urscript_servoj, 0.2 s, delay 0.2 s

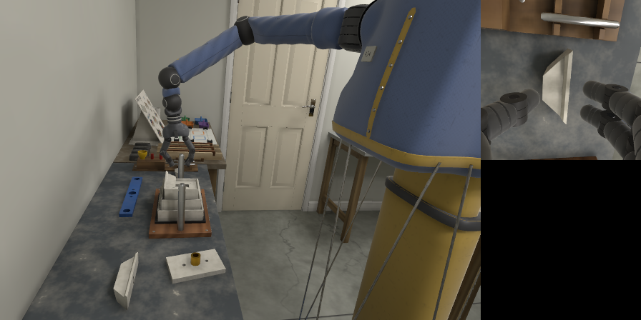R joints 93 64 -124 95 -66 2 -60, 632 -579 78, -14 0 -99, -99 -1 14, 47, tips 0 -35 177, 15 34 178, -15 34 178. Torso joints 896. Camera 671 725 551, -22 -92 -33, -97 20 9
servoj([1.6314, 1.1203, -2.1635, 1.6660, -1.1500, 0.0430, -1.0454])
rq_move(176)
set_thumb([0.000, -0.035, 0.177])
set_index([0.015, 0.034, 0.178])
set_middle([-0.015, 0.034, 0.178])
set_torso([0.896])

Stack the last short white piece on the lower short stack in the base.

servoj([1.6115, 1.1126, -2.1639, 1.6480, -1.1326, 0.0415, -1.0534])
